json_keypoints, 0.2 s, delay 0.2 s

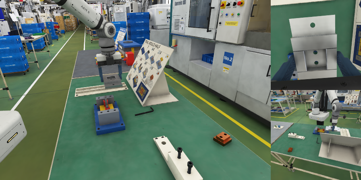R 449 462 130, 1 1 -100, 96 29 1, 80. Base. Camera 598 -315 405, -4 91 -40, 100 2 -4
{"arm": {"points": [447.7, 461.6, 249.9, 401.1, 447.8, 129.3, 496.7, 476.9, 130.5]}, "base": [0.0, 0.0, 0.000]}

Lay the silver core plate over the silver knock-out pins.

{"arm": {"points": [445.9, 354.9, 266.5, 404.1, 342.1, 146.0, 490.1, 368.2, 146.9]}}
